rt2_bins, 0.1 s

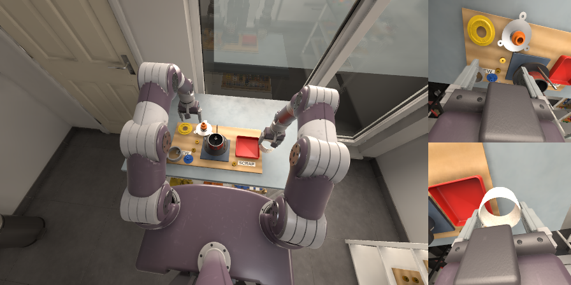R 483 -241 104, 0 0 -100, -1 -100 0, 84. L 537 197 184, 0 -1 -100, 0 -100 1, 88. Base. Head 7 60. Camera 10 8 884, 49 6 -87, 12 -99 0

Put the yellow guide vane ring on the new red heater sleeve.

0 128 128 128 128 128 128 54 135 141 111 128 128 128 16 128 128 128 128 128
